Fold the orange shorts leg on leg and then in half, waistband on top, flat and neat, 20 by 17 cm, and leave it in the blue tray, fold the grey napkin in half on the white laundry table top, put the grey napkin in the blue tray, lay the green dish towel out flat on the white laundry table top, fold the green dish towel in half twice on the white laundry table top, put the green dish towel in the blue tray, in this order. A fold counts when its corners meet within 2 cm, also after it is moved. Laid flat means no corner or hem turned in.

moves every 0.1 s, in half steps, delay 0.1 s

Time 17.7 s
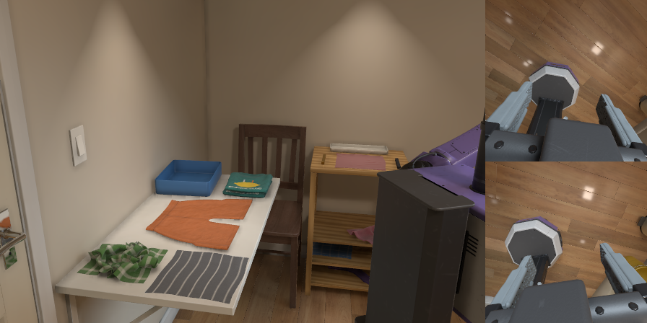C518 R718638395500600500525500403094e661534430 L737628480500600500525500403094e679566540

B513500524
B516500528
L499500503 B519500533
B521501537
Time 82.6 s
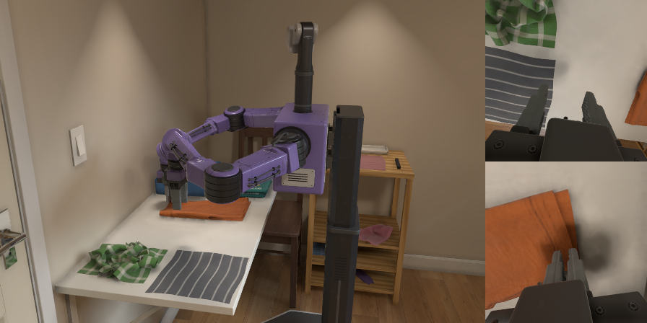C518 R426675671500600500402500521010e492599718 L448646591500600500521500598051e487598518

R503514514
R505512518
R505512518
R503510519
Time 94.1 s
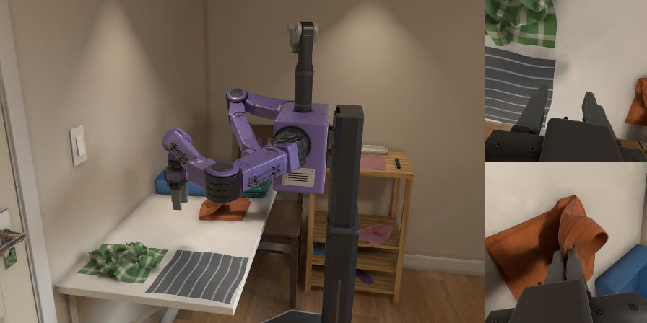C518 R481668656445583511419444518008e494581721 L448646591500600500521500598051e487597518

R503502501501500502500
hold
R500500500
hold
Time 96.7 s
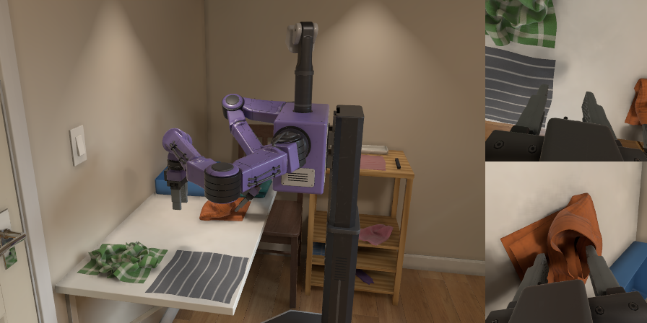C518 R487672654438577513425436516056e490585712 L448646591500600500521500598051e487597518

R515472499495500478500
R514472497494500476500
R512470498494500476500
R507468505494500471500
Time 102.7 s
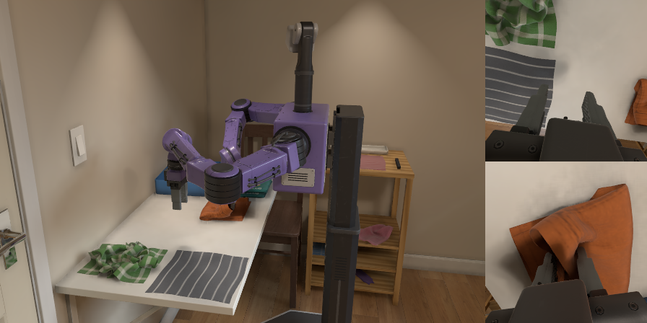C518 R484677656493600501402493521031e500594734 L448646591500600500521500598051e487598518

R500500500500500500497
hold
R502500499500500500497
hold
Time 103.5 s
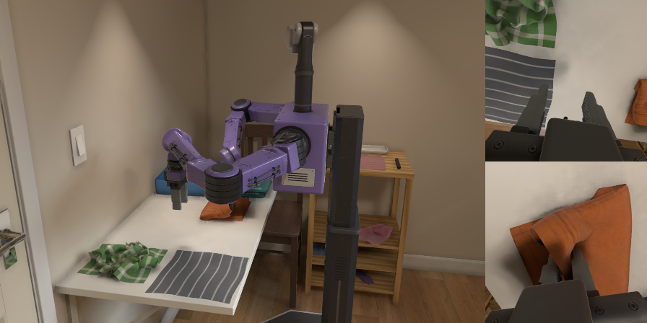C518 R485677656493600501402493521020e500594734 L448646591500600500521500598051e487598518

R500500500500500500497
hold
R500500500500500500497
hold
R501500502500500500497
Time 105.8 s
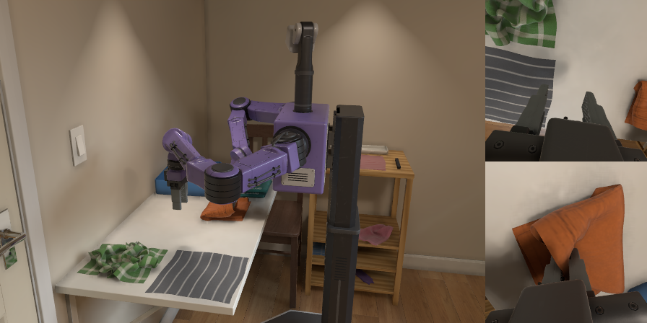C518 R487675656475597505405475520014e499592732 L448646591500600500521500598051e487598518

R514498497505500522500
R514502497507500521500
R517504498506500520500
R516504496506500520500e482508466
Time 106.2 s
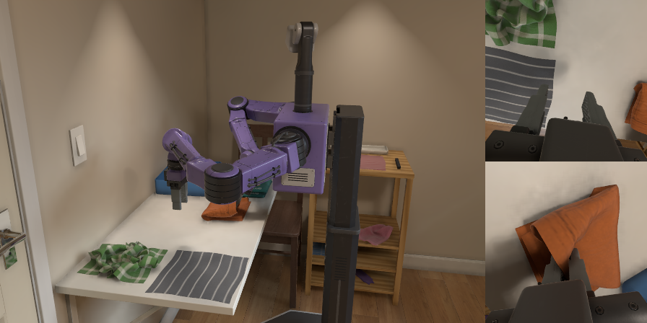C518 R490675655463592508410462519013e496590727 L448646591500600500521500598051e487598518

R516502496503500519500e485506467
R518504495504500520500e481508465
R517502498503500519500
R512502498503498514500
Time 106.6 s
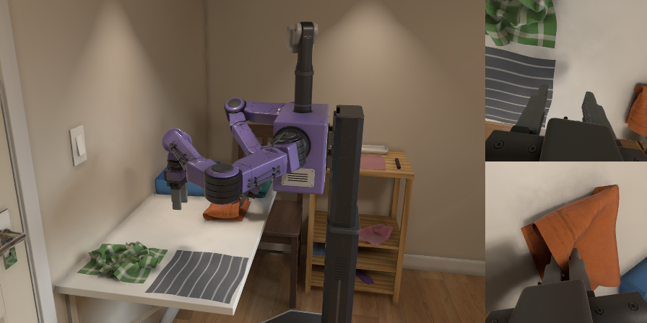C518 R492675655452587510415451518013e493591721 L448646592500600500521500598051e487598518

hold
R502500499501500502497
hold
R500500500500500500497
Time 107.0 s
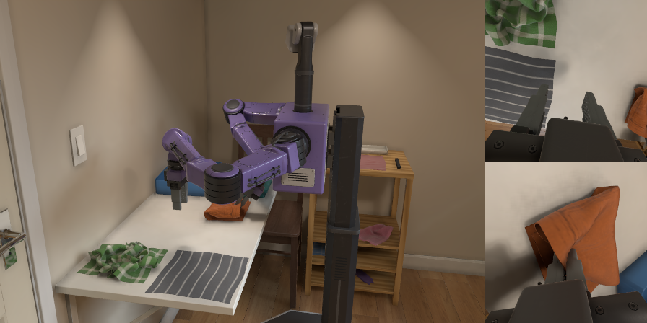C518 R493676654448585511417447518008e492592717 L448646591500600500521500598051e487598518

hold
hold
hold
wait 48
R504502500499500494503
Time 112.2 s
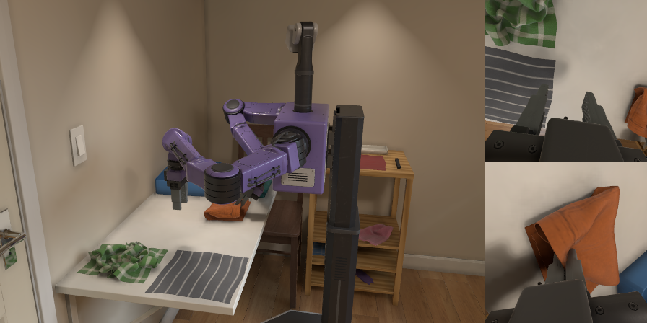C518 R493676654448585511417447517007e492592717 L448646591500600500521500598051e487598518

R508504498498500488511
R510504497495500482500
R510504497494500480508
R512504498496500480500
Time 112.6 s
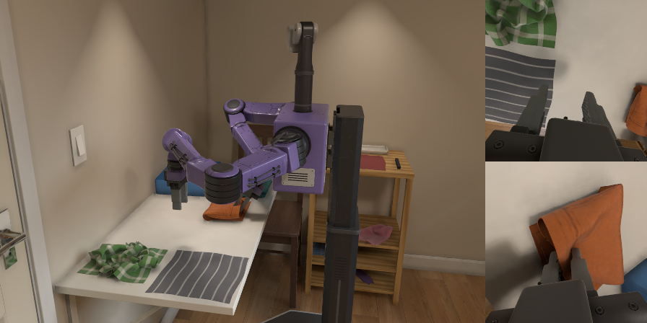C518 R494676654454588509414453518026e492592719 L448646591500600500521500598051e487598518

R512504498496500480505
R514506497496500480500
R514506497495500478505e511512526
R517506498495500478500
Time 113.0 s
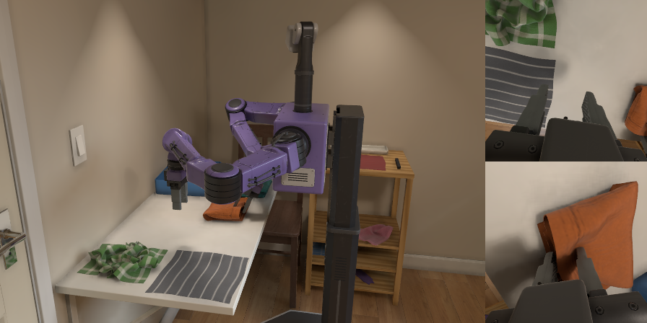C518 R497677654465593507409464519036e494592723 L448646591500600500521500598051e487598518

R517506498495500478504
R516506496495500478500
R516506496495500478500
R513506495496500480500
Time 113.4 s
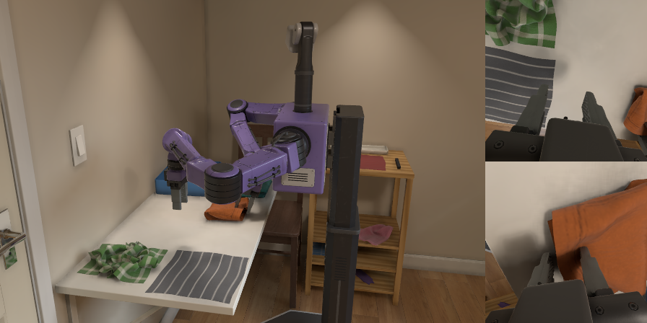C518 R499678653478597505405477520040e496594727 L448646591500600500521500598051e487598518

R510508497495500482500
R508510498497500486500
R506510499497500486500
R509510500497500486500
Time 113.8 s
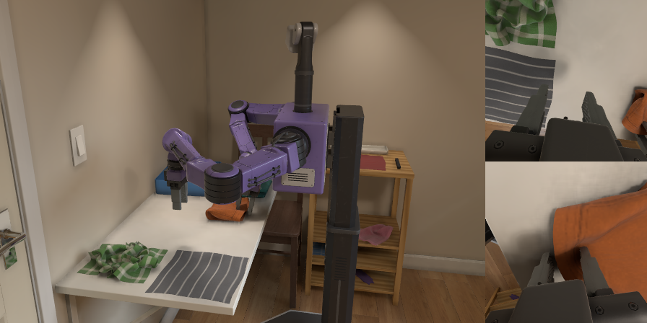C518 R501679653488599502403487521040e497595729 L448646591500600500521500598051e487598518

R506508499498500488500e507516512
R506506499498500492500e505516506
Re504512507
R502502499499500498500
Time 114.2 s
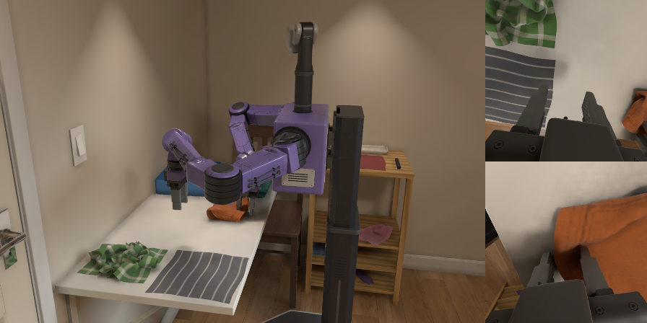C518 R502680653494600501402494521040e498597730 L448646591500600500521500598051e487598518

hold
hold
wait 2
R500492500
R500480500
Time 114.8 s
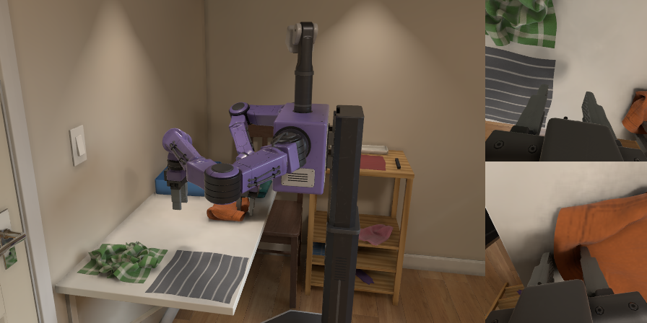C518 R502681652494600501402494521040e498598731 L448646591500600500521500598051e487598518

R498472501
R497466504499500498510
R485454519
R474438536500500496510
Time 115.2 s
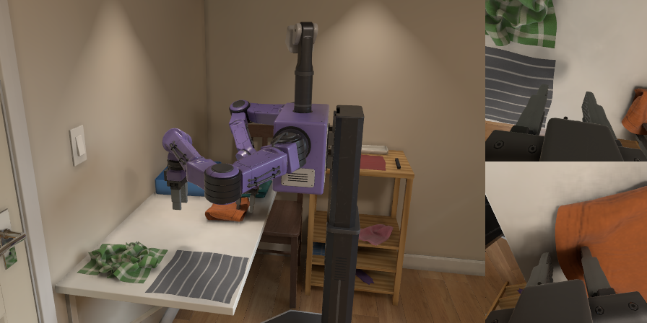C518 R502677653495600501402495521050e498594731 L448646591500600500521500598051e487598518

R465428550500500496500e545454560
R463424554499500494510e551460559
R461426554499500494500e553464553
R463430551499500494500e550468548
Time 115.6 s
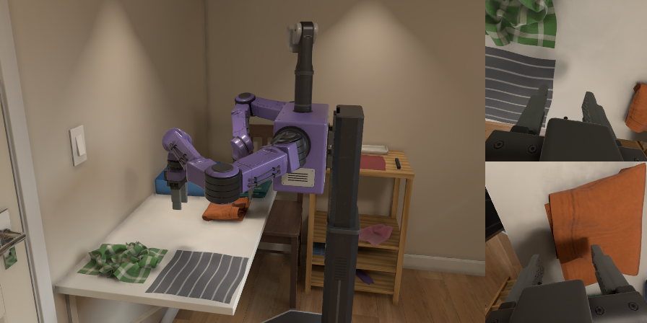C518 R497665660497600500402497521070e505587740 L448646591500600500521500598051e487598518

R473450535
R487472518
hold
hold
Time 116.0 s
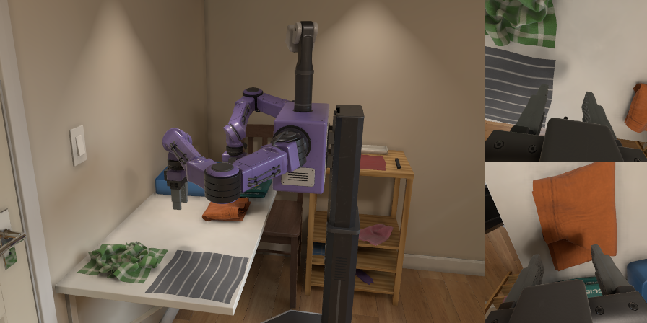C518 R492656666500600499402500521070e512583746 L448646592500600500521500598051e487598518

hold
R470518498500500496496
R438534494499500489492
R414546491497500486500e464536469
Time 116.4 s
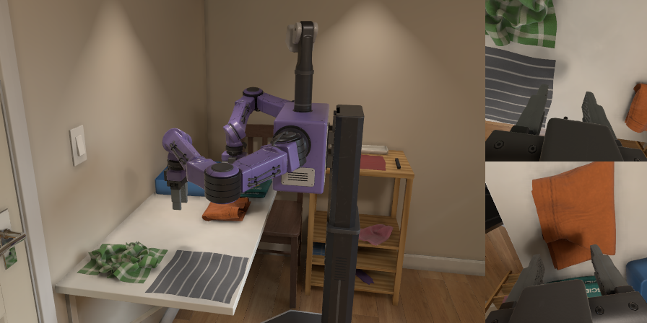C518 R491656666500600500402500521066e511583746 L448646591500600500521500598051e487598518

R407548490496500484496e463544465
R408548492497500486500 Le500500500
R413548494497500486500
R438544494
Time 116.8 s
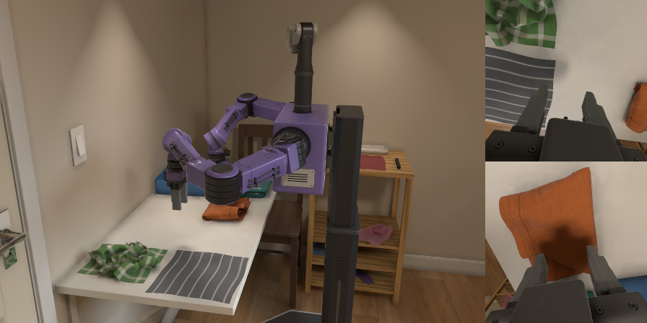C518 R476664665510600498403510521058e505589740 L448646591500600500521500598051e487599518

R469546496497500495500e485534481 Le500496500
R490546498499500498500e493532490
R498544501e497532495
R501544502
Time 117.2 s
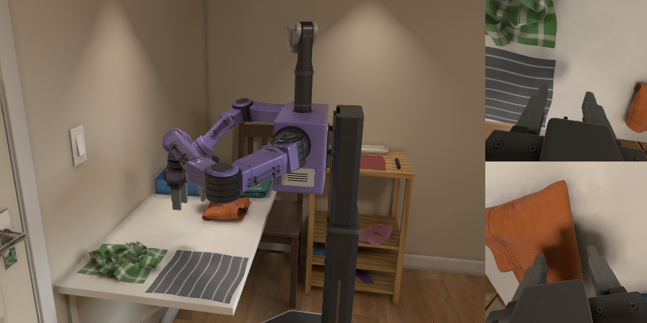C518 R468672664515599497403515520058e501594736 L448646591500600500521500598051e487598518

R500542500499500498500
R500536500
R500526500
R500518500
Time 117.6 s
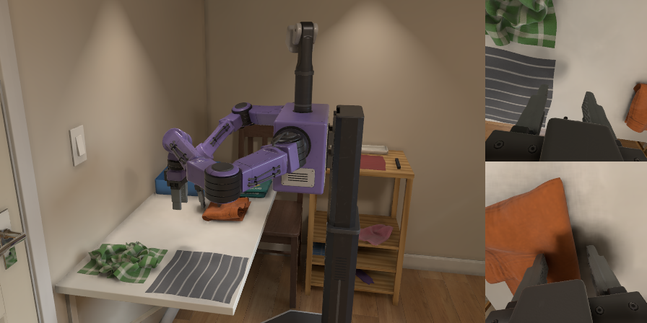C518 R468679664516599497403516520058e501598734 L448646591500600500521500598051e487597518

R500516500
hold
hold
hold
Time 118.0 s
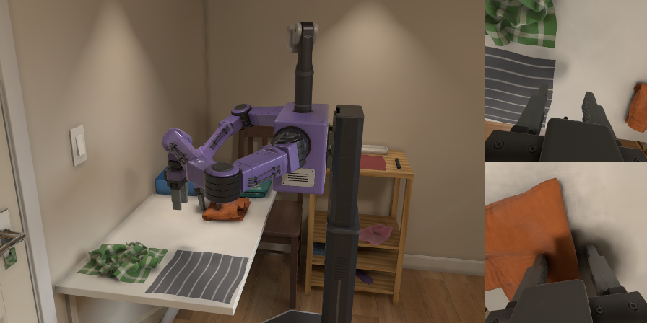C518 R468682664516599497403516520058e500600734 L448646591500600500521500598051e487597518

hold
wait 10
R503502501500500500495
R504502500
R508500498499500498495
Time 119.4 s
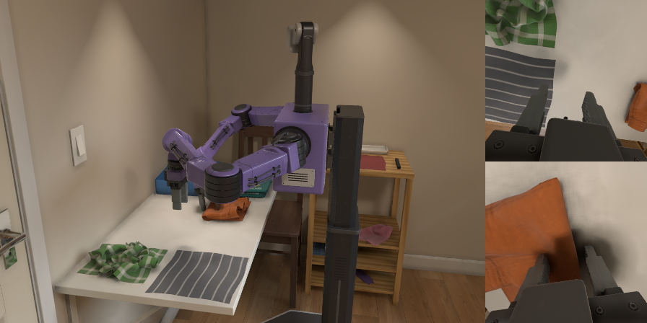C518 R468682664515599497403516520053e500600734 L448646591500600500521500598051e487597518

R508500498498500496500
R508500498499500494495
R508500498498500492500
R508500498498500492495
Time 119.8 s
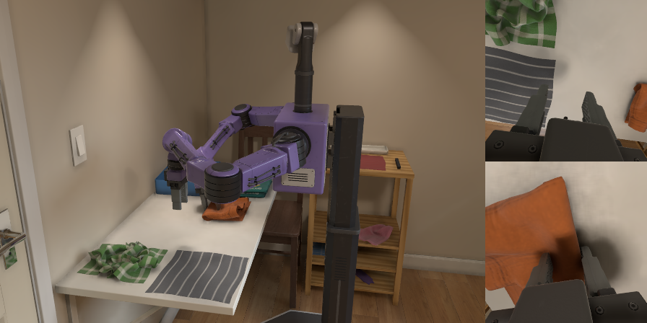C518 R470682664518598496404518520043e501600734 L448646591500600500521500598051e487597518

R511500499497500490500
R511500499497500490495
R510500497498500488500e498508496
R508500498498500488495e497510495
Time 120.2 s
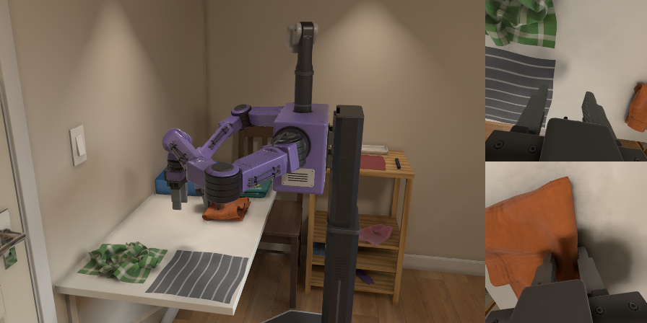C518 R471682664523597495405524520033e500600734 L448646591500600500521500598051e487597518

R508500498498500488500e496510493
R506500499498500488495e496506493
R508500498497500486500
R508500498496500484495
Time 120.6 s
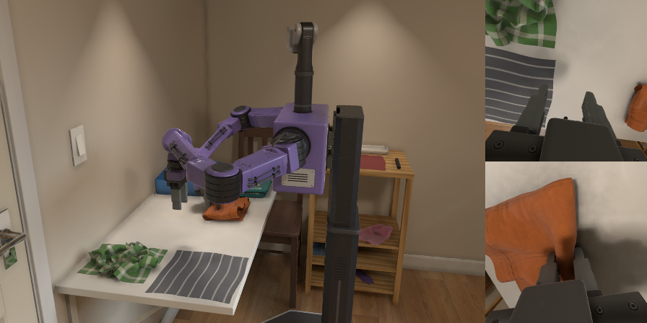C518 R472682664530595494407531520024e500601733 L448646591500600500521500598051e487598518

R508500498495500482500
R504500498498500488495
R502502499
R502502499499500498500
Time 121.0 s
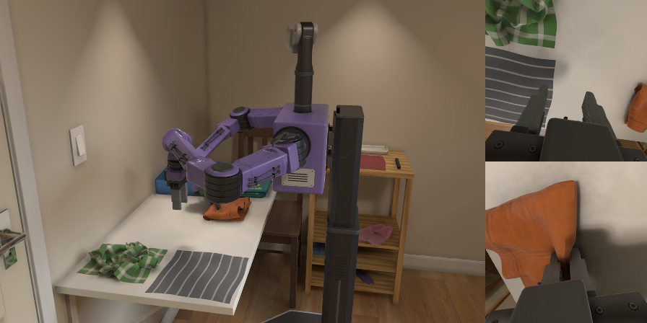C518 R473681663539592492410540519015e499602731 L448646591500600500521500598051e487598518

R502502499500500500495
hold
R501502502500500500496
hold
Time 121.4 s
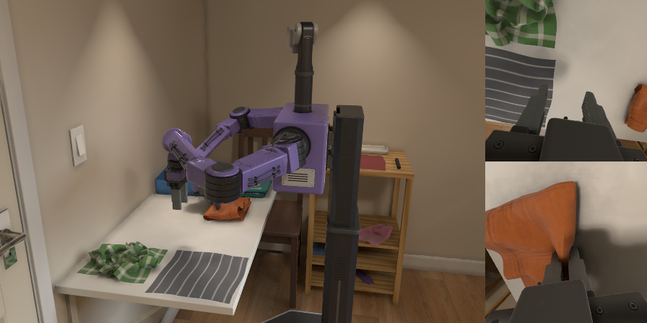C518 R473681663539592492410540519011e499602731 L448646591500600500521500598051e487598518

hold
R502502499
R502502499500500500497
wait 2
R503486501499500494500
R504468500498500488500
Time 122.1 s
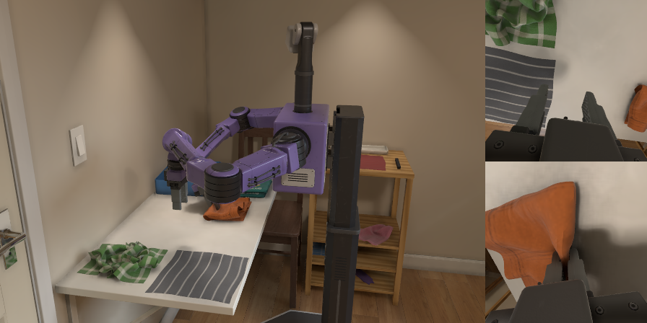C518 R473681663539592491410540519011e499602731 L448646591500600500521500598051e487598518

R506454499496500484497e496484497
R506448499496500484500e496482497
R512444498e500476504
R519440497501500497500e507472514
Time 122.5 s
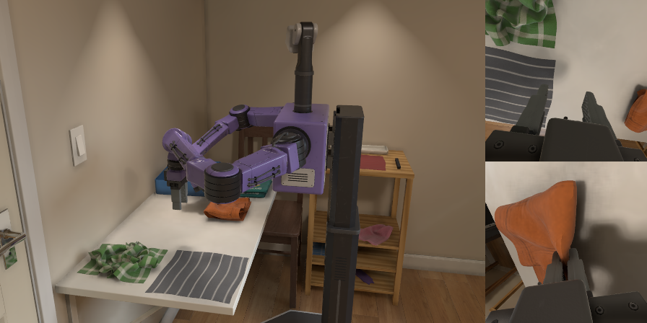C518 R474674663547588490414548518010e498600731 L448646591500600500521500598051e487598518

R525438496501500502500e510464519
R527436495501500506500e512458519
R527438495502500512500e518456525
R528438497504500520500e521456527
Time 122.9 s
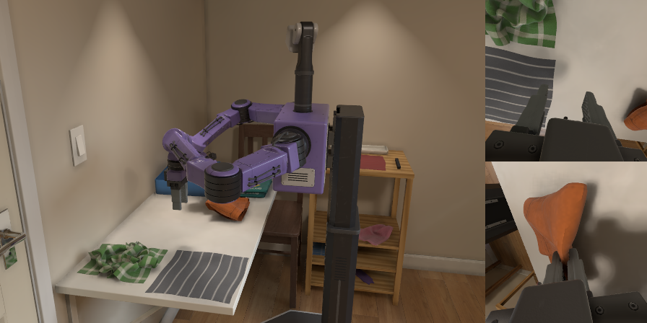C518 R478664662546588490413547518010e500594733 L448646591500600500521500598051e487597518

R530440498507500526500e524454528
R529438499506500529500e525450525
R522440502506500529500e525450521
R511438508505498527500e527452522
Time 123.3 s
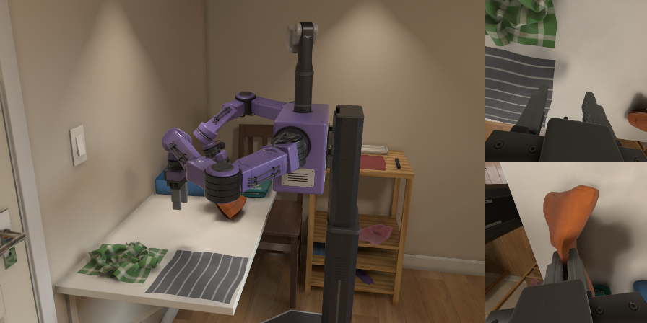C518 R483653662532595493407532520010e504586738 L448646591500600500521500598051e487597518

R503434514505498527500e529454521
R499434519505496527500e529460521
R490436532506496524500
R480438544503496519497
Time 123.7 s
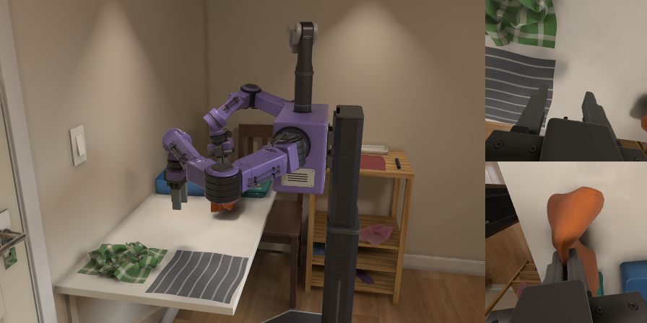C518 R484644664518598496404518519010e508578742 L448646591500600500521500598051e487597518

R471440556504498516500
R468444555502498512500
R478460539503498510500
R488478520
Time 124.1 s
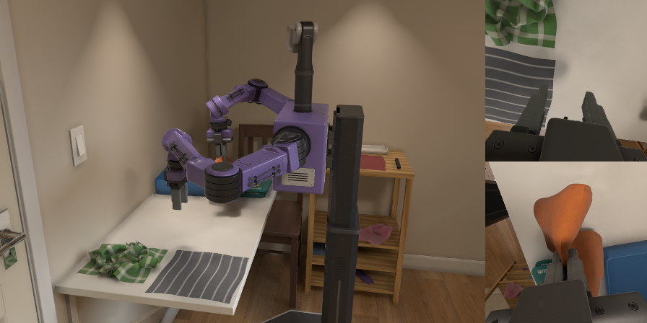C518 R479632673506600498402507518009e515573747 L448646592500600500521500598051e487597518

hold
hold
R500500500
hold
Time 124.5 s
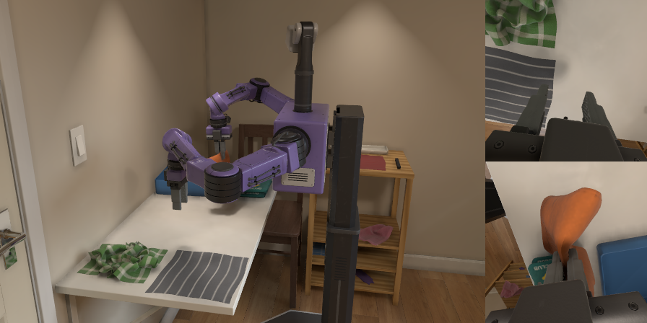C518 R478631674505600499402505517009e517572748 L448646591500600500521500598051e487597518

hold
hold
hold
hold
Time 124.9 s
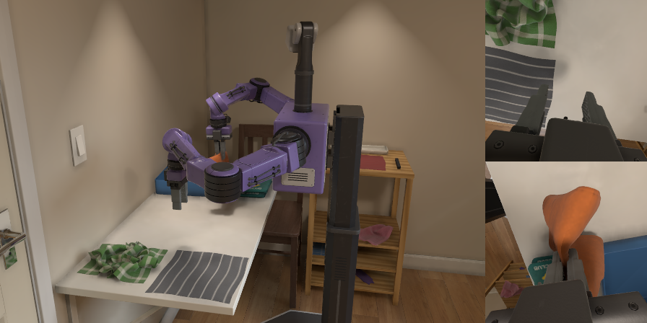C518 R478631675505600499402505517009e517572748 L448646591500600500521500598051e487597518

hold
hold
hold
hold
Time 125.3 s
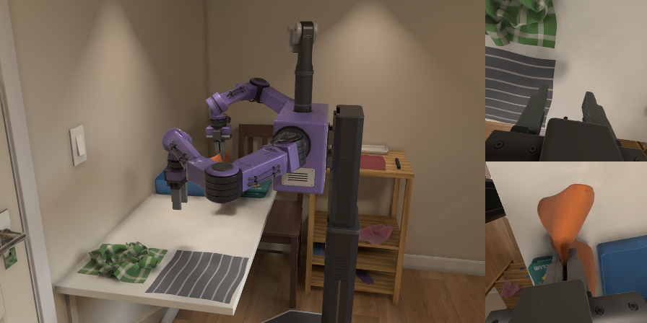C518 R478631675505600499402505517009e517572748 L448646591500600500521500598051e487597518

hold
hold
hold
hold
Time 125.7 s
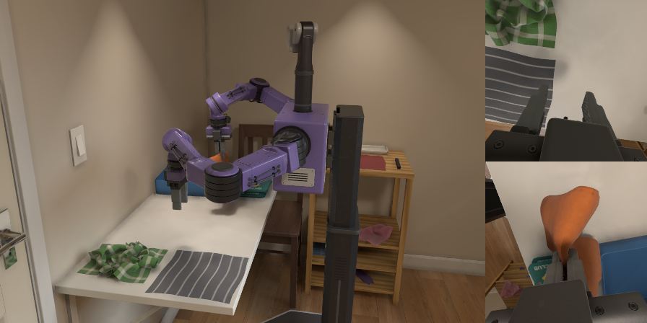C518 R478631675505600499402505517009e517572748 L448646591500600500521500598051e487597518

hold
hold
hold
hold
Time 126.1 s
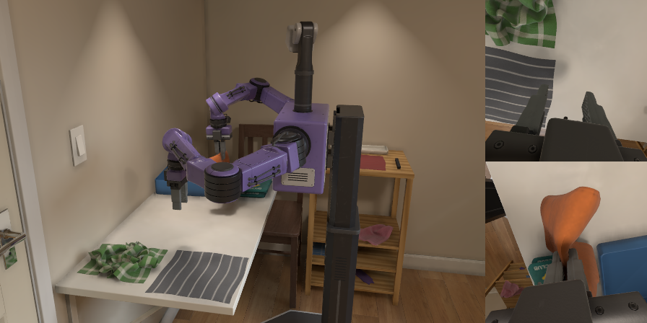C518 R478631675505600499402505517009e517572748 L448646591500600500521500598051e487597518

hold
hold
hold
hold
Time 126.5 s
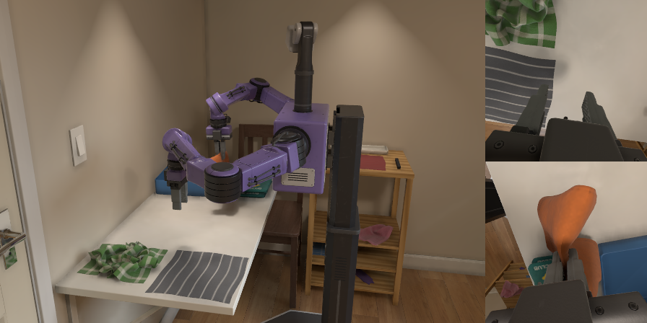C518 R478631675505600499402505517009e517572748 L448646591500600500521500598051e487597518

hold
hold
hold
hold
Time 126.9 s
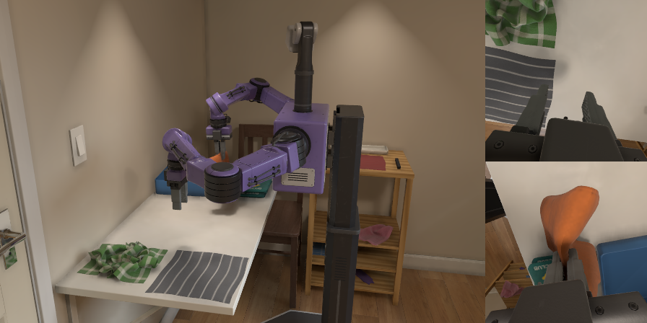C518 R478631675505600499402505517009e517572748 L448646591500600500521500598051e487597518

hold
hold
hold
hold
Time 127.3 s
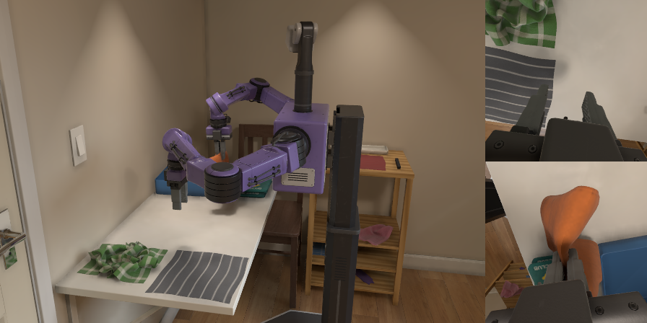C518 R478631675505600499402505517009e517572748 L448646591500600500521500598051e487597518

hold
hold
hold
hold
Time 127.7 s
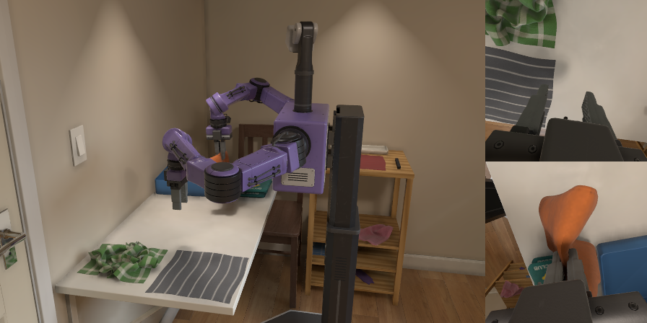C518 R478631675505600499402505517009e517572748 L448646591500600500521500598051e487597518

hold
hold
hold
hold
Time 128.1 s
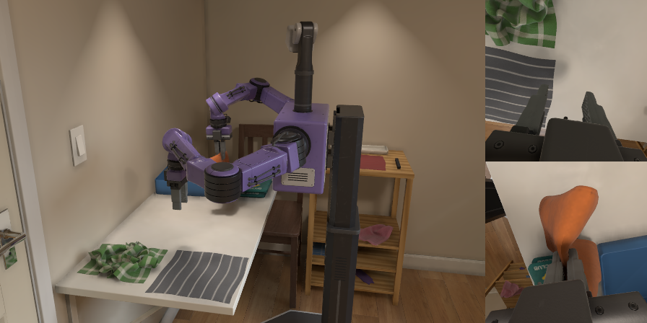C518 R478631675505600499402505517009e517572748 L448646591500600500521500598051e487597518

hold
hold
hold
hold
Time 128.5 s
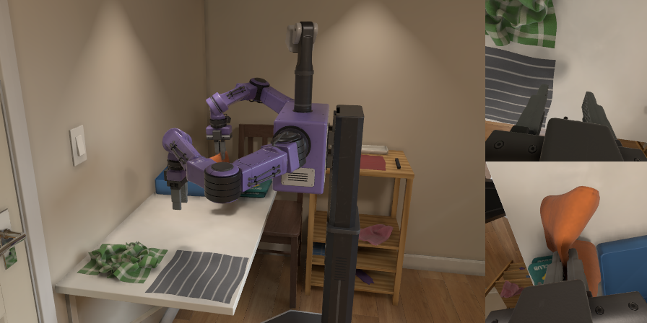C518 R478631675505600499402505517009e517572748 L448646591500600500521500598051e487597518

hold
hold
hold
hold
hold
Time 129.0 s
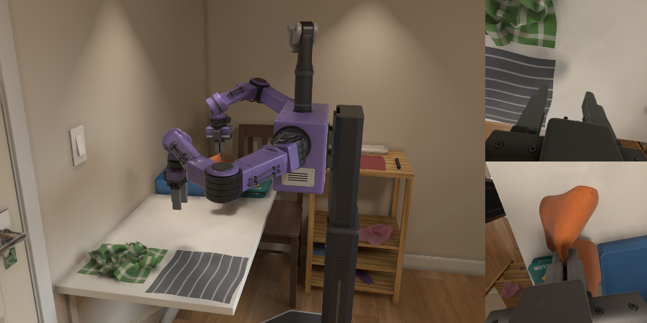C518 R478631675505600499402505517009e517572748 L448646591500600500521500598051e487597518

hold
hold
hold
hold
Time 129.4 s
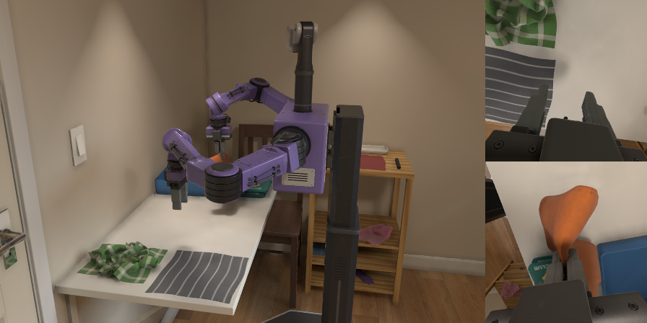C518 R478631675505600499402505517009e517572748 L448646591500600500521500598051e487597518

hold
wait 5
R506492529
R512486557500498500500e546512537
R516480582500496500500e566516549
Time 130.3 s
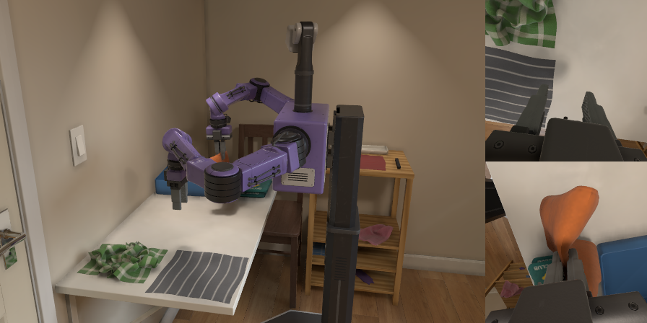C518 R478631675505600499402505517009e518572748 L448646591500600500521500598051e487597518

R517478588e570520547
R517478588500496500500
R516478586500496500500
R516486586
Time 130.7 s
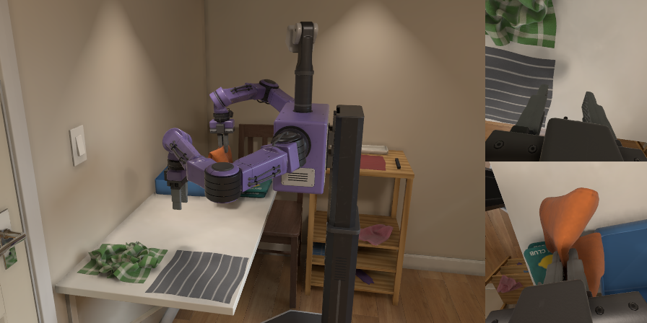C518 R481627689505600498401505515009e530575757 L448646592500600500521500598051e487597518

R514494587
R515502589502498499500
R515504589
R515504589502498499500
